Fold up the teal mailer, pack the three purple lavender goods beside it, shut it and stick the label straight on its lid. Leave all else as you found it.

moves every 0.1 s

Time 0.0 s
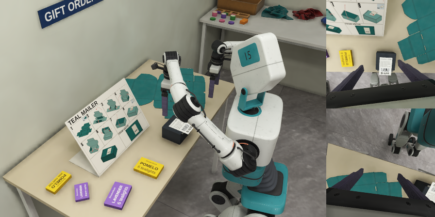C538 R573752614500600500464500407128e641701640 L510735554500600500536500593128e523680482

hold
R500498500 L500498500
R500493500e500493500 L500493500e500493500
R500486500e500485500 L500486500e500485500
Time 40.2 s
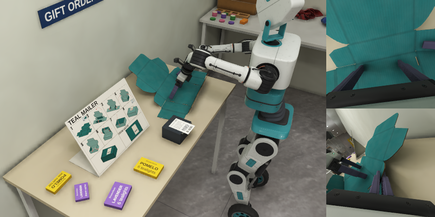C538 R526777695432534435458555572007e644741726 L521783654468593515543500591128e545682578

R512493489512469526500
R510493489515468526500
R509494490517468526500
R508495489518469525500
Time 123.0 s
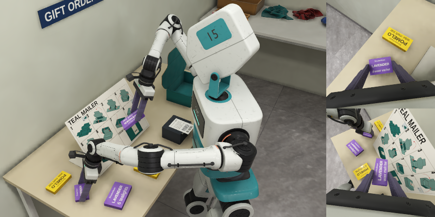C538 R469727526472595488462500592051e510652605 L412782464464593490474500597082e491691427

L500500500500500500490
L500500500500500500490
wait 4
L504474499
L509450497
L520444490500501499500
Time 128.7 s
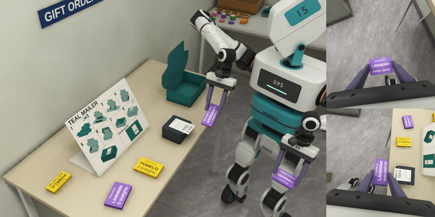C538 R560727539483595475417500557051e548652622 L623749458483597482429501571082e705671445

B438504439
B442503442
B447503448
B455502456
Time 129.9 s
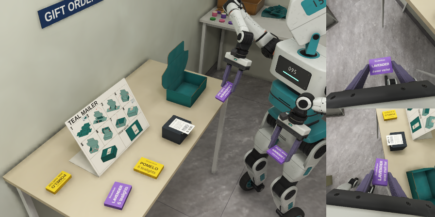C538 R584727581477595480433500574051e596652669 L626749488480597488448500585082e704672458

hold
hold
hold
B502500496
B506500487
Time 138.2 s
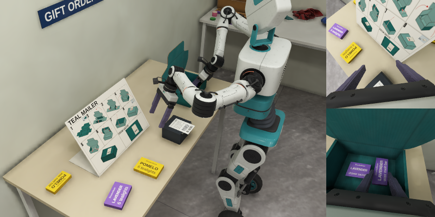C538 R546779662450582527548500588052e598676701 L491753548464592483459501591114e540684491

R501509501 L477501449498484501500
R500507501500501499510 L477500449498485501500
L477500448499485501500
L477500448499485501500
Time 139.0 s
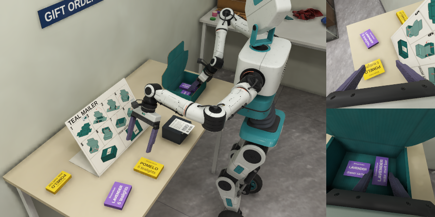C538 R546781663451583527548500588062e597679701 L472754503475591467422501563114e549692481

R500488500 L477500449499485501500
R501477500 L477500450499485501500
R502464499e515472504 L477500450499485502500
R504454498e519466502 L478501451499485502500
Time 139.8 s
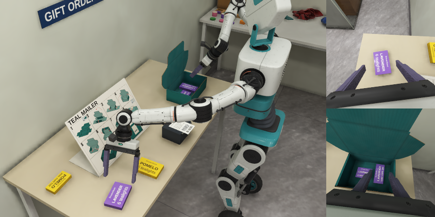C538 R549753661451583527548500588062e609660703 L455763463489590458404501528114e538692492

R499499500500500500500 L494529490
hold
hold
R501501500
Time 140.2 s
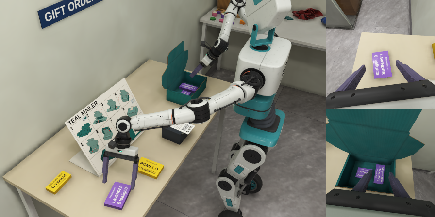C538 R549753661451583527548500588062e609660703 L454768462488590458404500528114e536694494

R500501500
hold
hold
L499501501
hold
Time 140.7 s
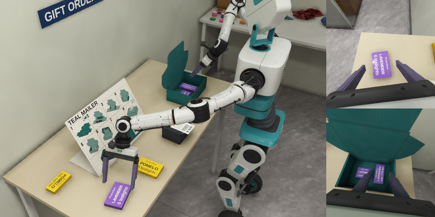C538 R549753661451583527548500588062e609660703 L454769462488590458404500528114e536694494

hold
hold
L500515497
L499530494
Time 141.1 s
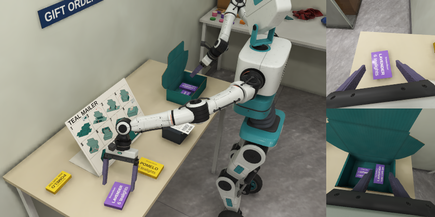C538 R549753661451583527548500588062e609660703 L454773461488590458404500528114e535695495

L499531494
L499523496
L500513498500500500500
L500506499
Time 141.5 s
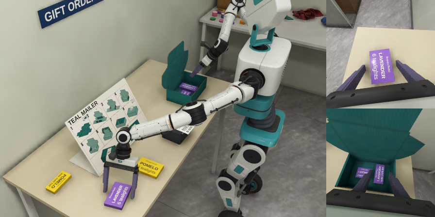C538 R549753661451583527548500588062e609660703 L453782460488590458404500527114e533700498

hold
L500501501
L500500501500500500460
L500500500500500500460
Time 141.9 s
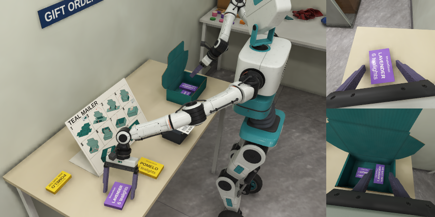C538 R549753661451583527548500588062e609660703 L453782460488590458404500527114e533701499

L500500500500500500460
hold
hold
L500500500500500500460
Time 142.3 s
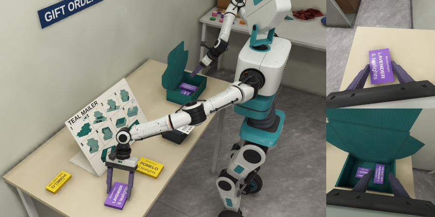C538 R549753661451583527548500588062e609660703 L453782460488590458404500527079e533701499

L500500500500500500490
L500500500500500500490
L500500500500500500490
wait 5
L501500499
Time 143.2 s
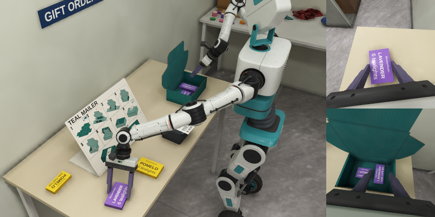C538 R549753661451583527548500588062e609660703 L453782460488590458404500527078e533701498

hold
hold
hold
R500499502500492500500 L501475505
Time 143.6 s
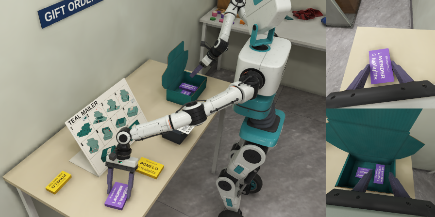C538 R548753661451583526547500588062e609660703 L454781460488590458404500528078e533700498

R500498504500484500500 L502450510
R502497505500481500500 L505439513
R502497505500481500500 L506444516500501499500
R501497504499481499500e531503517 L509456527500503499500e513483488
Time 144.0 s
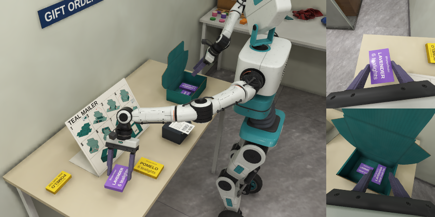C538 R549752663446583511520500598062e621663711 L455757467487590459404500529078e538691492

R501497504499482499500e531505516 L514468540500506500500
R502496505500482500500e531515519 L519482549500508500500
R502497506500481501500e532521520 L521494554500508499500
R502497507499481501500e532524518 L521500556500509499500
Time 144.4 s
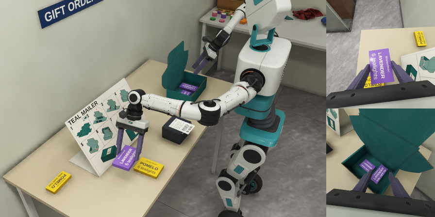C538 R550750666444583495492501600062e634668719 L464750488482590459408500540078e544689486

R503498507499482501500e529522514 L521501557500510499500
R504497508500482501500 L521501556501510499500
R505496509500481502500 L521501557501509499500
R506496512498481503500 L523502556501510499500
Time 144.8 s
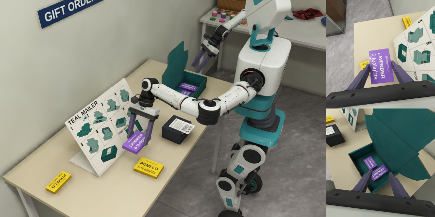C538 R551749669446582481468501595062e647676724 L472750509477590462414500552078e544689486

R507496515497482504500 L524502556501511499500
R510496520496483506500 L527502555500513499500e491490511
R512495525495484507500 L528502554500514499500
R513494528494484509500 L529500554501514499500
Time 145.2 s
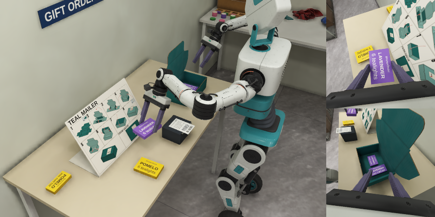C538 R556747679446574460443503582062e663687726 L484750536469589468427500569078e541685490

R513494529494485509500 L529501553501513499500
R513494529493485509500 L528501553501514499500
R513493528492485510500 L529502554501514499500e483486528
R510493526491486510500 L529501554500514499500e482484533
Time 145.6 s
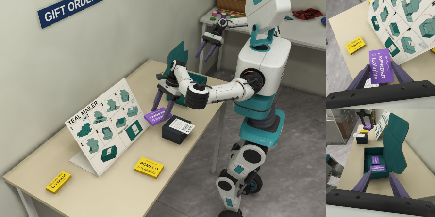C538 R562744692447560440426502568062e672694725 L497750559464590475443500582078e534681500

R506494524491488510500 L529500553500514499500e483485536
R501494521489490510500 L529501553501514499500e484488539
R497493518487491510500 L529501553501514499500e486488543
R490494517487492511500 L529501554500516499500
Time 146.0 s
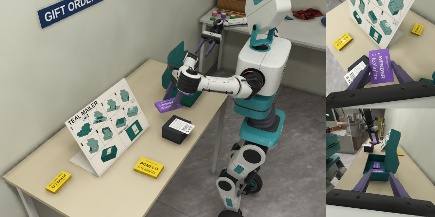C538 R562741701450540423417501555062e666695726 L510751582460590483462500592078e527674518

R483495516487493511500 L528502555500518500500
R473496515488494512500 L526502556501520500500
R468497513490495511500e443515499 L524502556501522499500
R478499507494497507500e462511497 L523502557501525499500
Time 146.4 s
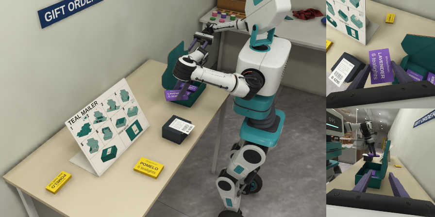C538 R551739707453519414412496547062e645701727 L521751606457590496493501600078e524672539

R492500502498500503500e487504499 L524503557501526500500
L525502558501526500500
L525502558501526500500
L524503558501526500500
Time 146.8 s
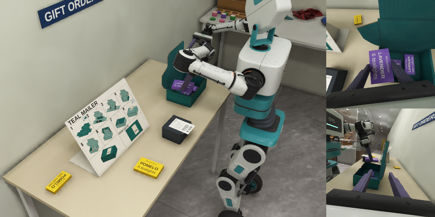C538 R550739707452517414412495548062e642701727 L532753631458590513531500595078e525673557

L523502554501524500500e508502533
L514501533501515500500
L504499512
hold
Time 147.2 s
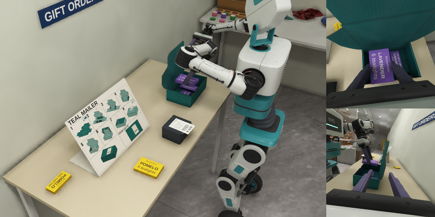C538 R550739707452517414412495548062e642701727 L538753643461590521548500588078e527673566

hold
hold
hold
L494517502
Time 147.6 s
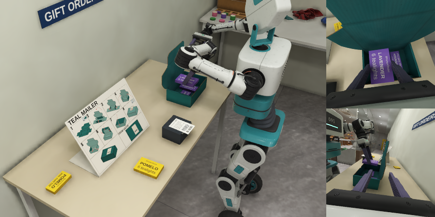C538 R550739707452517414412495548062e642701727 L537754643461590521548500588078e527673566

L490536505
R499500500 L491544504
L495541503500501500500
L498533501
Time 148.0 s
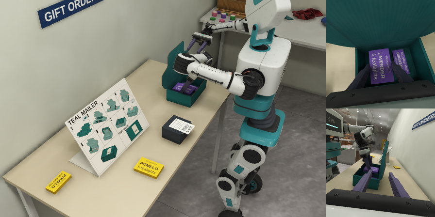C538 R550739707452517414412495548062e642701727 L534770645462590521548500588078e525683569

L500523500
L500513500
L500507500500500500514
hold
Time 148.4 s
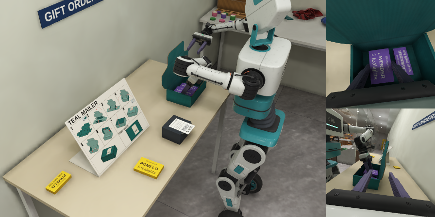C538 R550739707452517414412495548062e642701727 L534777645462590521548500588078e525688570

L501501500
hold
hold
hold
R489500483500500500478 L500477499
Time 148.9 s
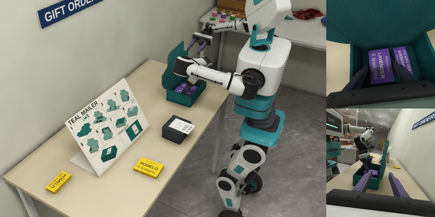C538 R550739707452517414413495548062e642701727 L534777644462590521548500588092e525688571

R478500465499500499500 L500455498500499499500
R474499457 L498449491502494496500
R474500458e487497499 L496456482504489492500
R474500458500500499500 L493470473507482487500e492490455
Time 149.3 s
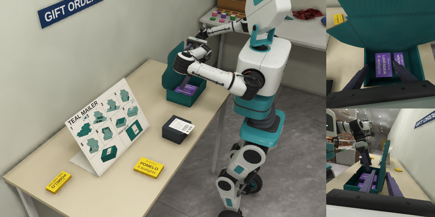C538 R538739688453517414412496548040e638701726 L533756639467592521537492592092e524678561

R476500461500500499460 L490484466509477483500e491500445
R485500476 L489490463510476481500
L490493463509476481500
R500500500 L490492464509475481500
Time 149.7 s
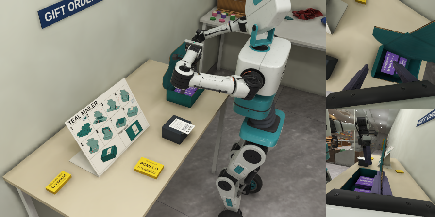C538 R533739680453517414412497548003e634700725 L528752623485595526497473596092e521680536

L490492464509475481500
L489492464509475481500
L489492466509476481500
L488492472509476481500
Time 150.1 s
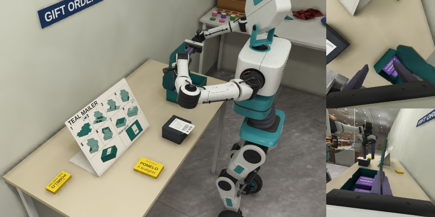C538 R533739680453517414412497548003e634700725 L524748608501593538453467582092e527687510

L486490479510475482460
L485491486509475482460e516507473
L485491492509476481460e513506480
L483490498510476481500e511505484
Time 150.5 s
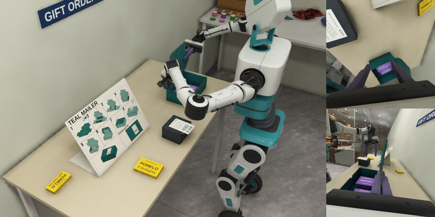C538 R533739680452517414412497548003e634700725 L517744603510584553419476553068e534691497

L481490501510475482460
L477490504510475482472
L472490508509477483500
L463491515507483487500
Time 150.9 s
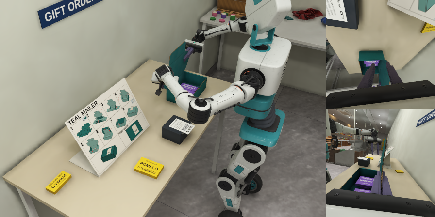C538 R533739680452517414412497548003e634700725 L506739605509573567402495519031e536693494

L456493522505489492500
L454496526502495496500
L457498525
L473498516e487496525
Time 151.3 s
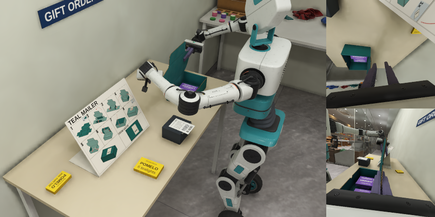C538 R533739680453517414412497548003e634700725 L487738616510571570401502512030e527694508

hold
hold
L500500500500499501500
hold
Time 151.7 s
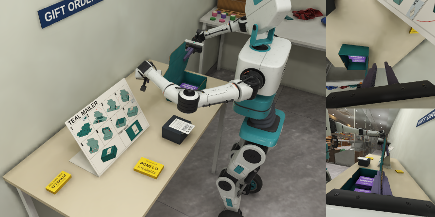C538 R533739680453517414412497548003e634700725 L486737616508571570401500511030e527693510

hold
L506503511
L512506523500500500530
L516509526
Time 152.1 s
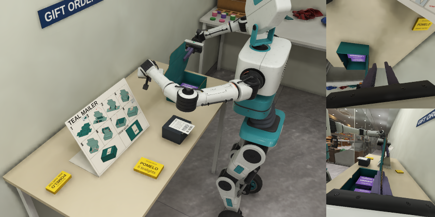C538 R533739680452517414412497548003e634700725 L490739623508571570401500511030e526693512

L518509520
L522506506500506500500
L527502496500513500500
L529500499501516500500
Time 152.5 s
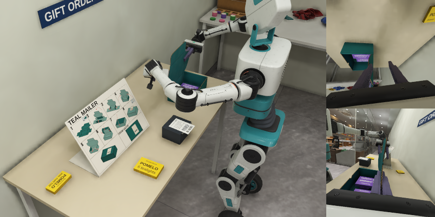C538 R534739680454517413411497546003e633700725 L500741625516571568403500523059e525694513

L528500508501517500500
L526500520500518499500
L524500529500517499493e488499537
L521499529500510500500
